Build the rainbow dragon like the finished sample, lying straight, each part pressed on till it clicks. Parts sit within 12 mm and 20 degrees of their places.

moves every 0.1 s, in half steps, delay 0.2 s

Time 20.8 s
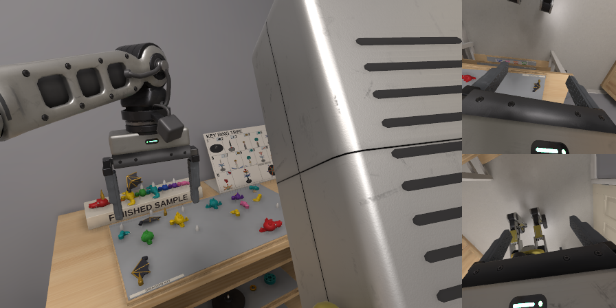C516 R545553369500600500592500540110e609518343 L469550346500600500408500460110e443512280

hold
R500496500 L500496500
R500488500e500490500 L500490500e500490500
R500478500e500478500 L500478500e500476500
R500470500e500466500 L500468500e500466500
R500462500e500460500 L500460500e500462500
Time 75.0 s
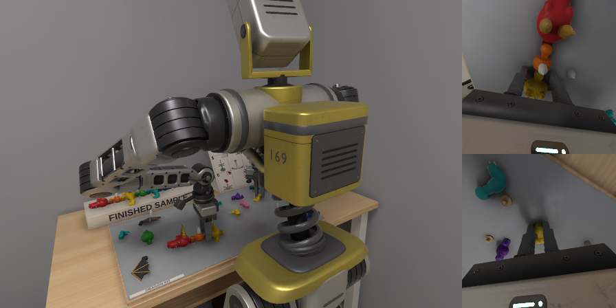C516 R524625512500600500594500465016e585536496 L473625440499600500460500592043e417555397

R478466460500488500500 L500458500
R463466431500480500500 L497440500500504500500
R452474412500474500500 L476432503500520500500
R448486402500472500500 L450436504500538500500
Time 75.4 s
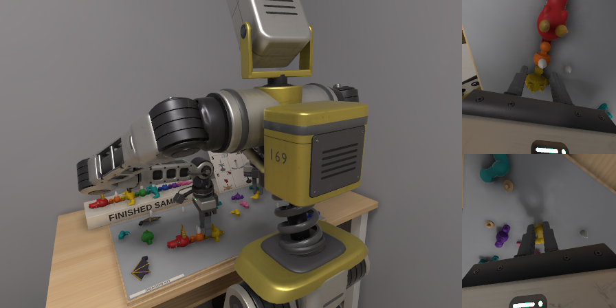C516 R520619506500600500596500471016e586534496 L473618440499600500460500592043e416553398

R448492399499472501500 L426458507499558499500
R448492399499472501500 L407484507499572499500
R447490400499472499500e425504502 L400500508500578500500
R447490400499472499500 L400508508500580500500
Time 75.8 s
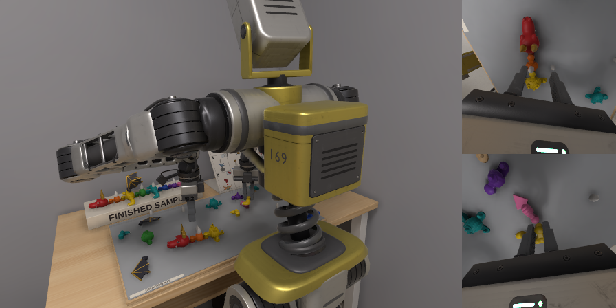C516 R509616484500600500600500492016e577535498 L460607441500600500494500600043e409544393

R447492400500472500500 L400514508499580499500e484472464
R447492400499472501500 L400518508500580500500
R447492400499470501500 L403524508500576500500
R447494400500470500500 L412526506500570500500
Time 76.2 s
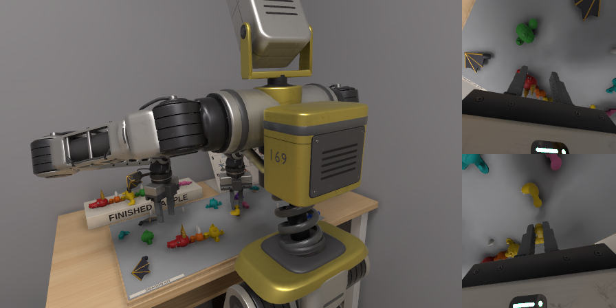C516 R497614462500600500599500514016e559536497 L438609443500600499551500586043e404537383

R448502405500474500500 L439524503500550500500
R454512415499476501500 L469518501500528500500
R472528444499484501500 L489510502
R487538474500492500500
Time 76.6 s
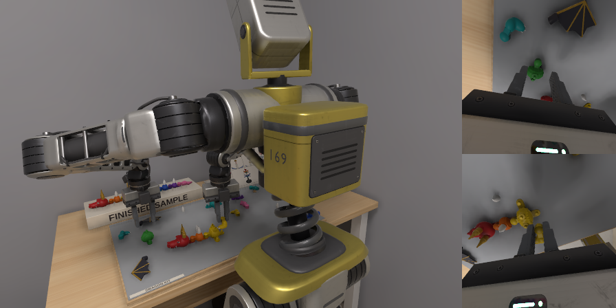C516 R486613441500600500594500535016e539540490 L421614444500600499583500556043e403535379

R495534494
R499522499 L500500500
R501510501
hold
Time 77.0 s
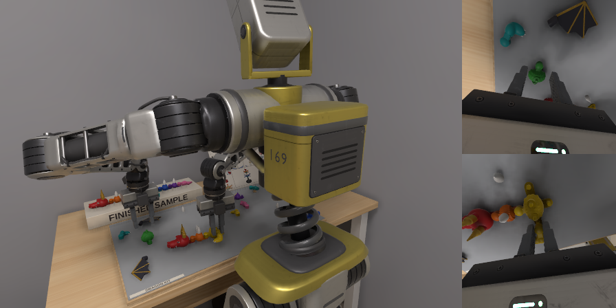C516 R483620435500600500592500540016e532545484 L421615444500600499584500554043e403536379

hold
hold
R497504500500498500500
R496510501500496500500
R497514500
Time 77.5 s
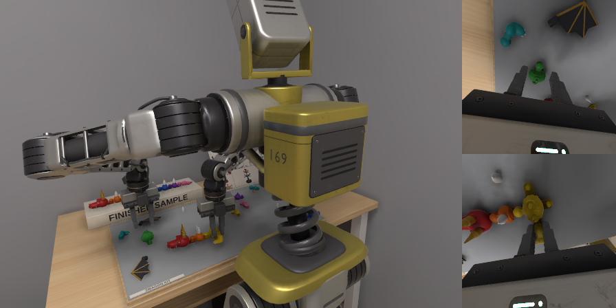C516 R483621435500600500592500540016e532545484 L421615444500600499584500554043e403536379

R500514500500498500500 L500500500500502500500
R500512500
R500508500
R500508500
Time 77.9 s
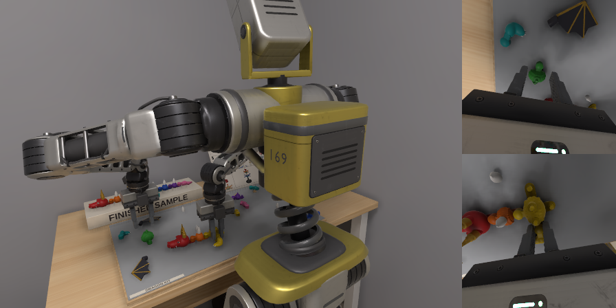C516 R483624435500600500591500542016e531547483 L421615444500600499585500553043e403536379

R500510500
R500516500
R500522500
R500528500
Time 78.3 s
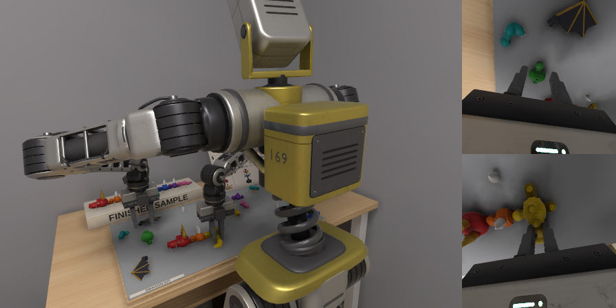C516 R482625435500600500591500542016e531547483 L421615444500600499585500553043e403536379

R500532500500500500500
hold
R500528500
R500516500 L499500501
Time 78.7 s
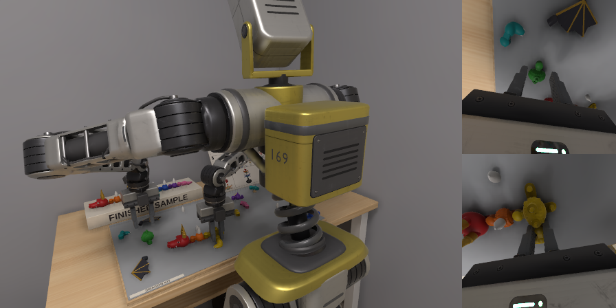C516 R482626435500600501591500543016e531547483 L421615444500600500585500553043e403536379

R500506500
R500496500
R500488500
hold
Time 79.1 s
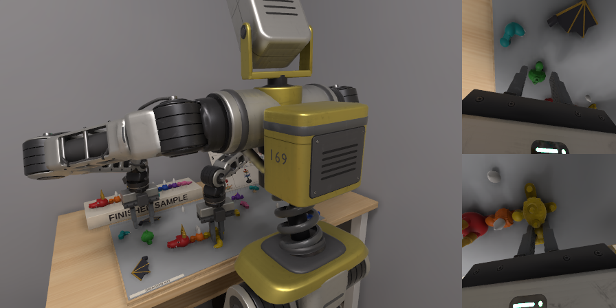C516 R482626435500600500591500542016e531548483 L421615444500600499585500553043e403536379

hold
R500498500
hold
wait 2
R499506501
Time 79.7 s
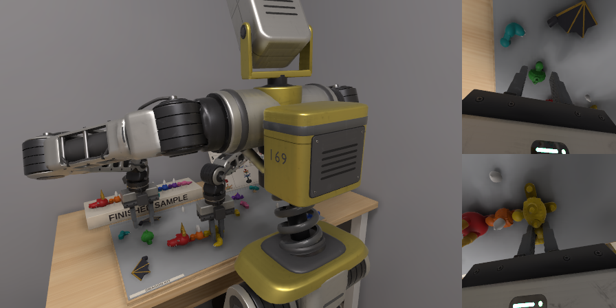C516 R482624435500600500591500542016e531547483 L421615444500600499585500553043e403536379

R499512501
R500510500
R501504499500500500527
hold
hold
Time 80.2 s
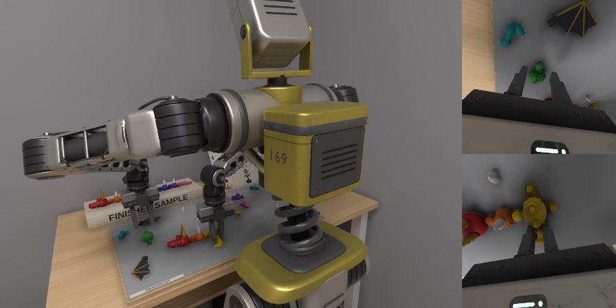C516 R482626435500600500591500542016e531547483 L421615444500600499585500553043e403536379

hold
R500498500
R500490500
R499478501
R501456504
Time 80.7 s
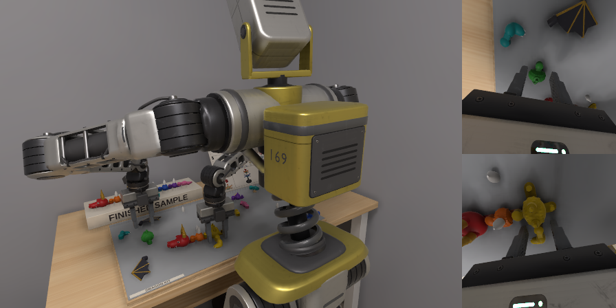C516 R482626435500600500591500542043e531547483 L421615444500600499585500553043e403536379

R506442513500502500500
R521456548500508500500
R536478583500514500500
R545494599499518501500
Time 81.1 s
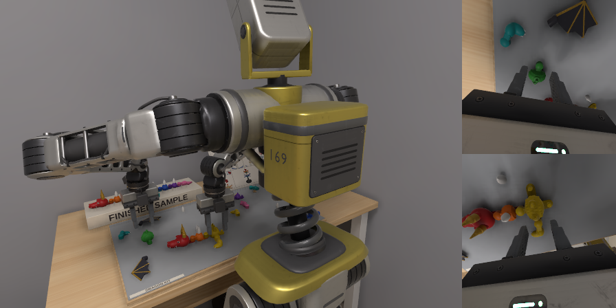C516 R483617437500600500591500542043e532542486 L421615444500600499585500553043e403536379

R545502602500518500500
R543506600500518500500
R542508593500516500500
R532506573500512500500
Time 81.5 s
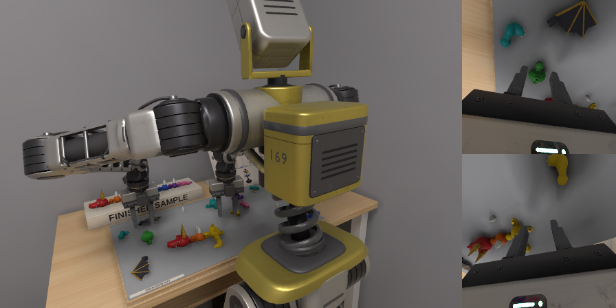C516 R492614457500600500595500530043e550538495 L421615444500600499585500553043e403536379

R521504548501508499500
R510502523501504499500
R504500507500502500500
hold
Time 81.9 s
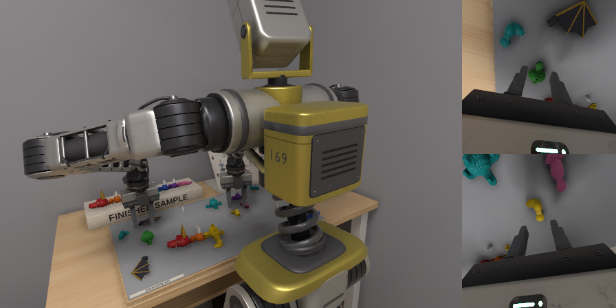C516 R499615473500600500598500521043e563536498 L421615444500600499585500553043e403536379

hold
R497512500
R496524498
R499532499
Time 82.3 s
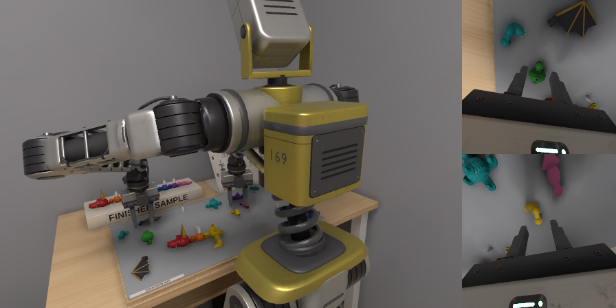C516 R500615474500600500598500520043e563535498 L421615444500600499585500553043e403536379

R500536497
R500530500
R500520500
R500512500
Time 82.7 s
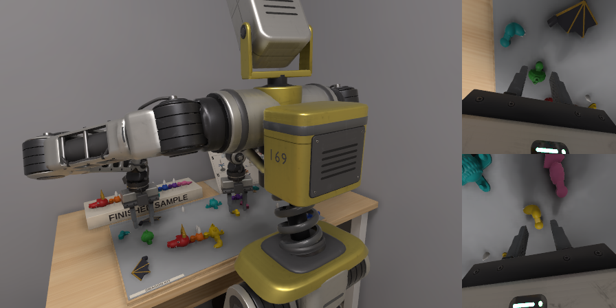C516 R499622474500600500598500520043e562539497 L421615444500600499585500553043e403536379

R500508500500500500460
R500504500500500500460
R500502500500500500469
R500500500
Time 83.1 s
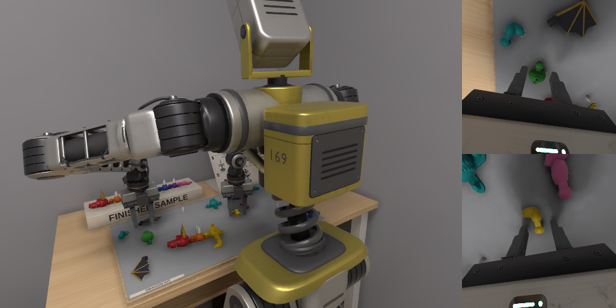C516 R499625474500600500598500520031e561541496 L421615444500600499585500553043e403536379

R500498500
R499486499
R493470493500498500500
R473460473500492500500
R451456450500486500500
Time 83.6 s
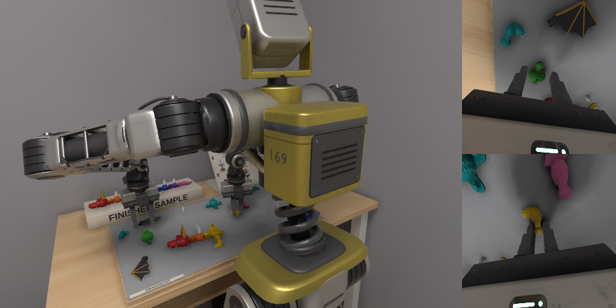C516 R499624474500600500598500520016e561540496 L421615444500600499585500553043e403536379

R433462434501482499500
R428472428500482500500
R428488428500482500500
R437504435500484500500
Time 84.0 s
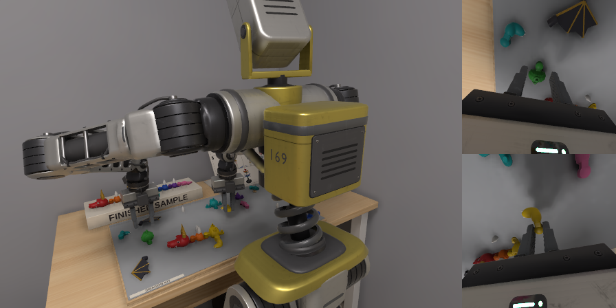C516 R489615464500600500596500529016e550538495 L421615444500600499585500553043e403536379

R460524458499490501500
R483538483499494501500
R496534496
R499520499
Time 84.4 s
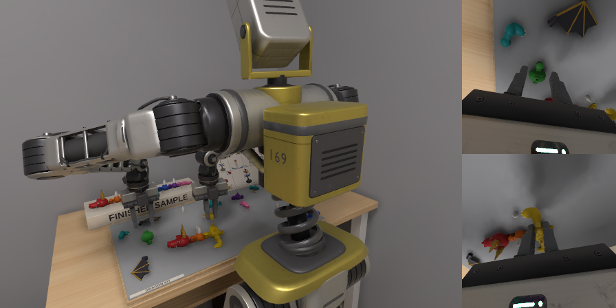C516 R476616451500600500592500540016e535540488 L420615444500600499585500553043e403536379

R500508500
hold
hold
R500500500
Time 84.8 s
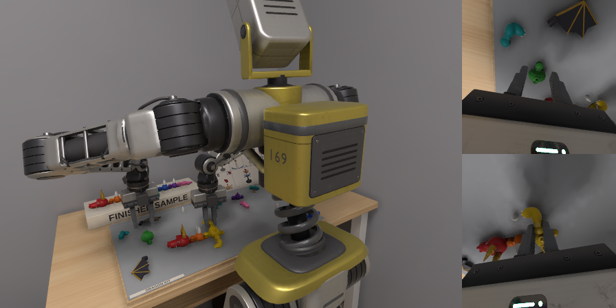C516 R476621450500600500591500541016e534543486 L421615444500600499585500553043e403536379

R500502500
R499506501
R499508501500498500500
R501512501
R501514501
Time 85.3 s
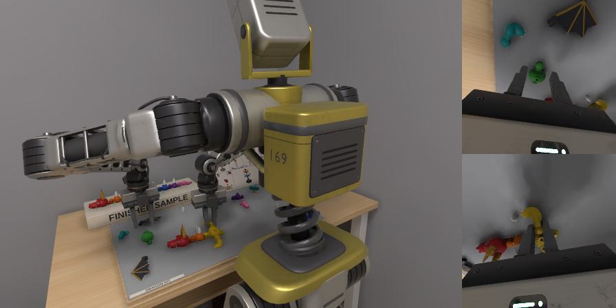C516 R476622450500600500591500541016e534544486 L421615444500600499585500553043e403536379

R501512501
R500510500
R500510500
R500510500
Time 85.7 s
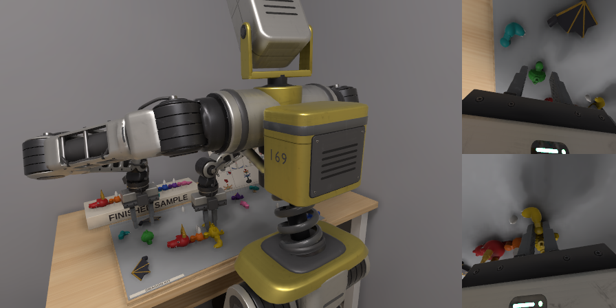C516 R476624450500600500591500542016e534545486 L421615444500600499585500553043e403536379

R500516500
R500522500
R500528500
R500532500
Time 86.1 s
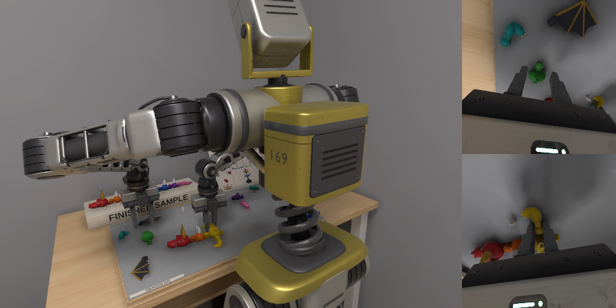C516 R476625450500600500591500542016e534545485 L421615444500600500585500553043e403536379

hold
hold
R500518500
R500506500
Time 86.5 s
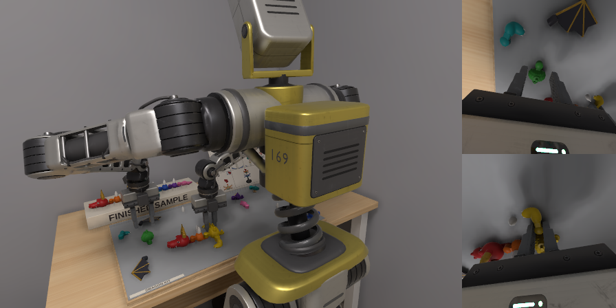C516 R476625450500600500591500542016e534546485 L421615444500600500585500553043e403536379

R500498500
R500490500
R500490500
hold
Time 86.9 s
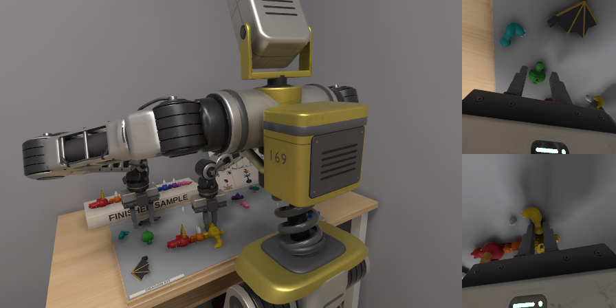C516 R476625450500600500591500542016e534546485 L421615444500600499585500553043e403536379

R500498500
hold
R500500500 L500502500
R500506500 L500512500
R500510500 L500522500500498500500
R500508500 L501532501
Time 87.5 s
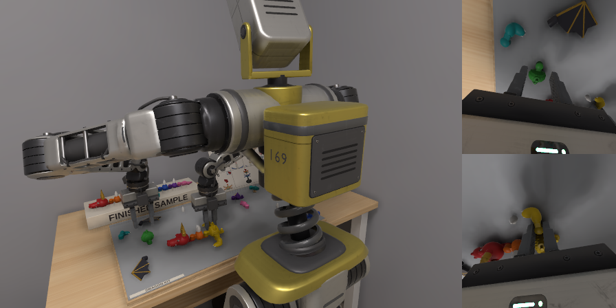C516 R476624450500600500591500542016e534545486 L421615444500600499585500553043e403536379

L501538501
L500530500
L500520500
L500512500
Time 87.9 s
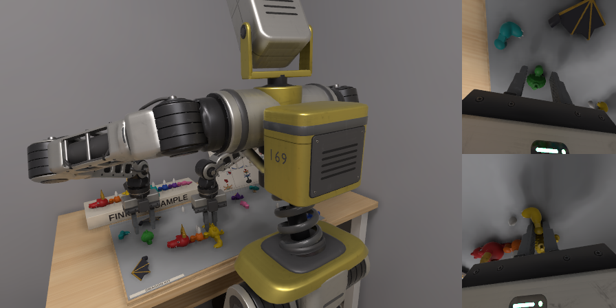C516 R476625450500600499591500542016e534546485 L421622444500600499584500554043e404539380

R500502500500500500527 L500508500500500500460
L500504500500500500460
L501502499500500500478
hold
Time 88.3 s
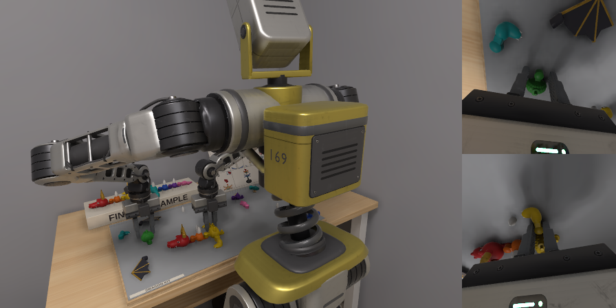C516 R476626450500600499591500542028e534546485 L421625444500600499584500554022e405540381

R500498500 L500498500
R500488500 L500484500
R500474500 L506466500501496501500
R505452503 L528446502501482501500
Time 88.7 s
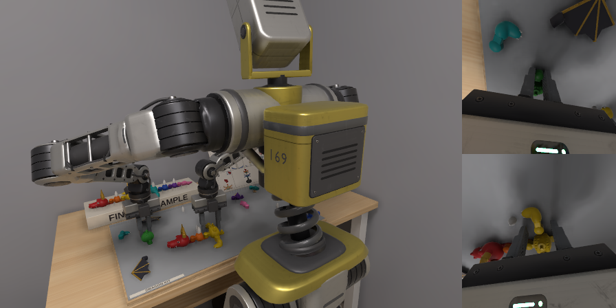C516 R476625450500600499591500542043e534546485 L421624444500600499584500554016e405540381

R519440513500498500496 L555434502500466500500e496476504
R552456532500496500500 L582438502499448499500e499482517
R586484552500496500500 L600452502499436499500e506494534
R602500562500496500500 L610466504500430500500
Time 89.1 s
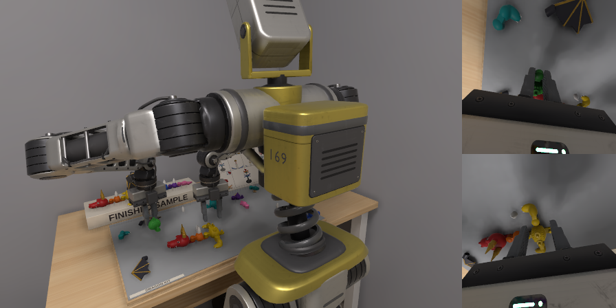C516 R479615452500600500590500543039e536540489 L429612444500600500572500569016e404536380

R602504562500494500500 L616478504500426500500
R601504560499494499500e606474521 L616490502500424500500
R602504562500496497500 L616500502500424500500
R602502562501496499500 L616512504500424500500
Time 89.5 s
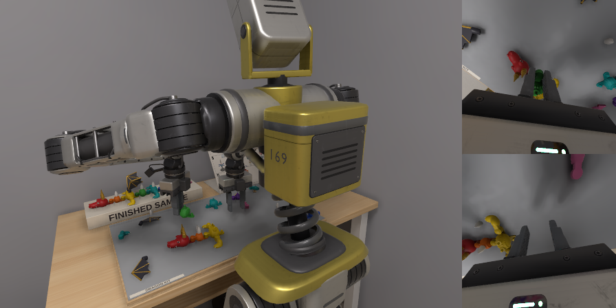C516 R501614466499600500589501546039e558535497 L454605445500600500527500596016e406537390

R601504560500494500500 L609524502500428500500
R589504555500494500500 L584530501501446499500
R574502547 L558532502501464499500e548574509
R565502541501498499500 L540534502499472499500e557610477
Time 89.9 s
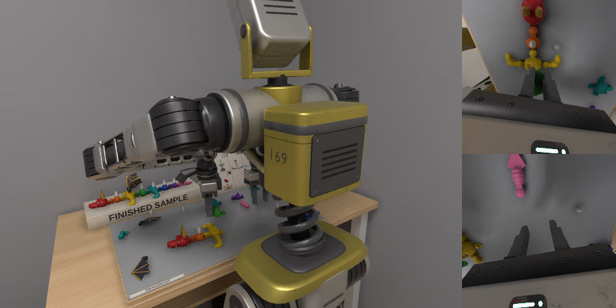C516 R523615479500600499587501549039e584530497 L478609446500600500474500596016e417547405

R560502535501496499500 L520538498500484500500e546594465
R551502530 L506540498e523546474
R529500517 L500534500
R508500506 L499524501500500500500
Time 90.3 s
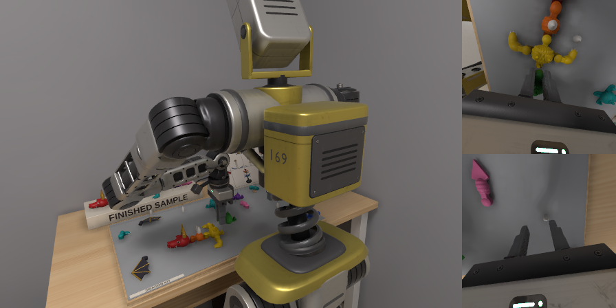C516 R538615488500600500586500552039e600527493 L486617446500600500458500591016e428566403

hold
L500502500
hold
hold
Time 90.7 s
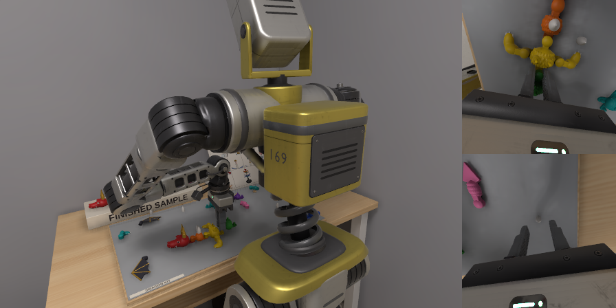C516 R540615489500600500586500552039e604527491 L485621446500600500458500591016e429568401

L500504500500502500500
L500508500
L500512500500502500500
L500514500
L500512500
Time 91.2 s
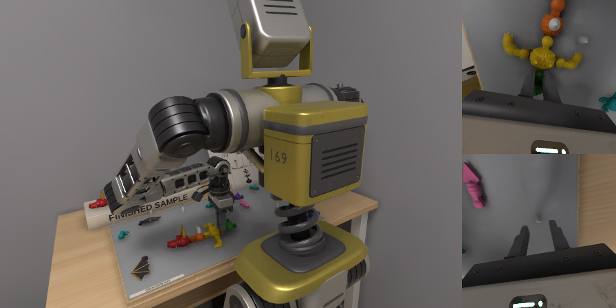C516 R540615489500600500586500552039e604527491 L485622446500600500459500591016e429568401

L500508500
hold
hold
hold
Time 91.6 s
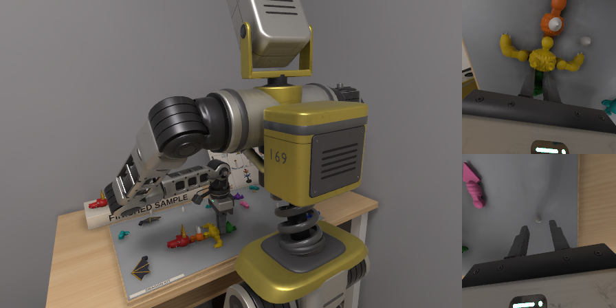C516 R540615489500600500586500552039e604527491 L485624446500600500459500591016e429569400

L500506500
L500510500
L500516500
L499522499
L499528499
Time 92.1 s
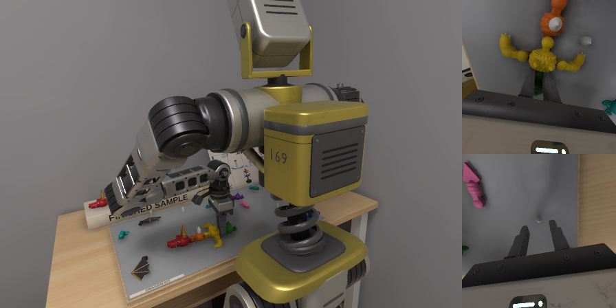C516 R540615489500600500586500552039e604527491 L485625446500600500459500591016e430569400

L499532499
hold
hold
L499518499
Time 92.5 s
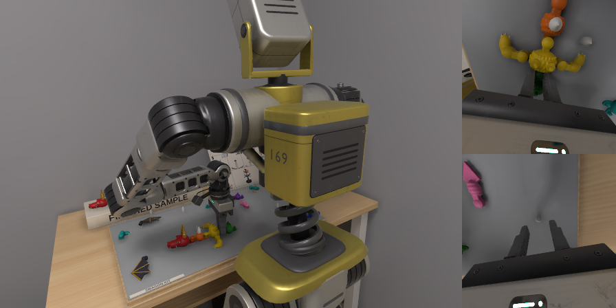C516 R540615489500600500586500552039e604527491 L485625446500600501460499591016e430569400

L499508499
L500498500
L500490500
L500490500
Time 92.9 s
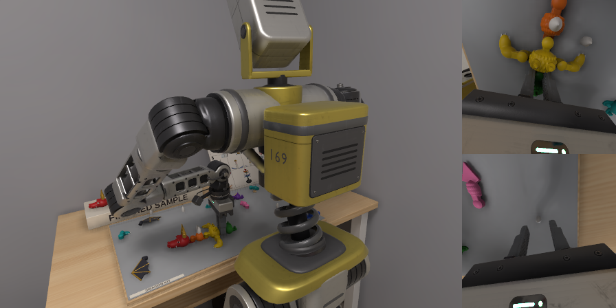C516 R540616489500600500586500552039e604527491 L485625446500600500460500591016e430569400

hold
hold
R499512499 L500504500
R499526499 L500510500
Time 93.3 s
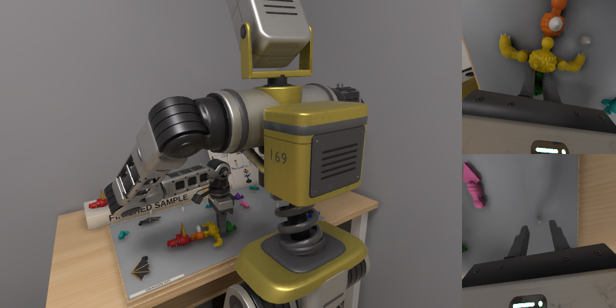C516 R540615489500600500586500552039e604527491 L485624446500600500459500591016e429569400

R500536500 L500508500
R500540500 L500504500
R500532500
R500522500
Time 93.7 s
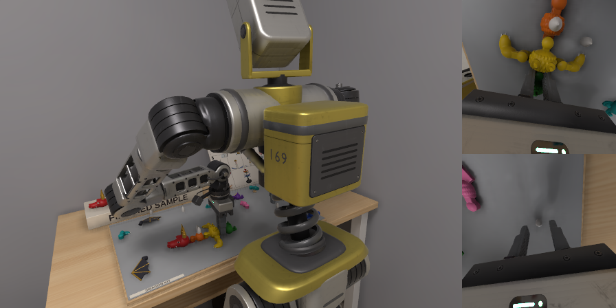C516 R540621489500600500586500552039e602529492 L485625446500600500459500591016e430569400

R500514500
R500508500499500501461 L500502500499500499527
R500504500
R500500500500500500500
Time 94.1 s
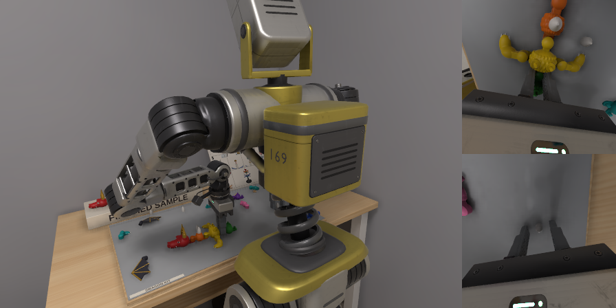C516 R540626489500600500586500552039e600531492 L485625446500600500459500591016e430569400

R500500500
L500498500
L500488500
L500476500501502501500
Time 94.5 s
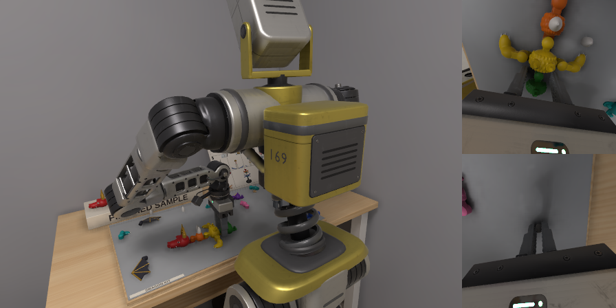C516 R540626489500600500585500552012e600531492 L485625446500600500459501591043e430570400

L494454502500510500500
L485440508499520501500
L471456518500546500500
L456480523500572500496
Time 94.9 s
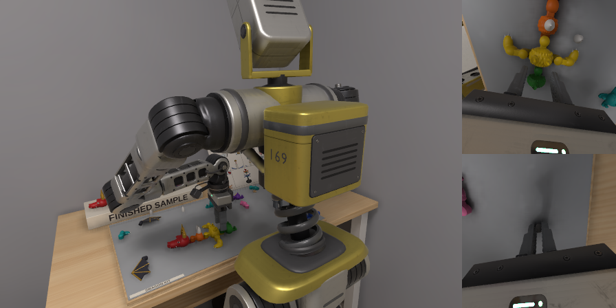C516 R540626489500600500585500552012e600532492 L485617446500600500464500593043e428568401

L449494527500582500500
R500496500 L449498527500584500500
R499482499 L449500527499584499500
R492468494 L447500528499584499500
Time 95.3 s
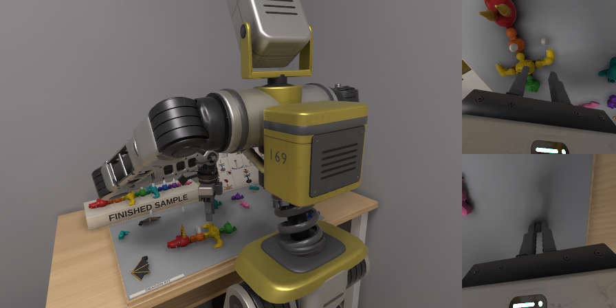C516 R540626489500600500585500552012e600532492 L475613451500600500517500599039e422559403

R466462471 L447500528500584500500
R437462446e443494523 L449502527501586499500
R418470431 L447502525501586499500e484468500
R410480425 L446502526500584500500
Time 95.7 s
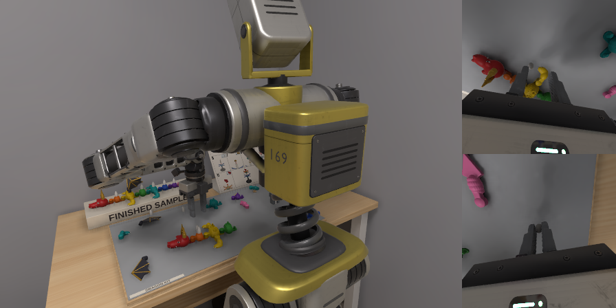C516 R534619485499600500586500552012e599530493 L463613457500600500573500569039e418552402

R408484423 L449500527500584500500
R408484423 L449502527500584500500
R408484423 L449502527500586500500
R410486425 L449502527501586499500
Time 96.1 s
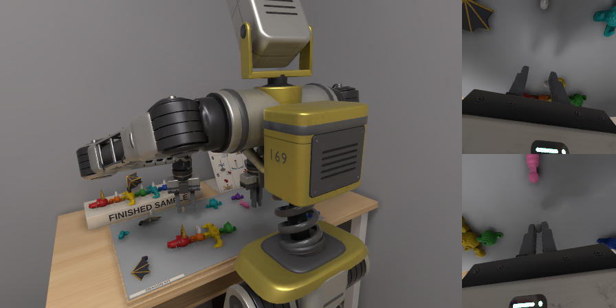C516 R514614468500600500585500552012e577532498 L452613463500600500599500511039e415546403

R415492428 L449500527501584499500
R427500436 L447500525500584500500
R454510460 L449500527500586500500
R482518486 L450500528500586500500
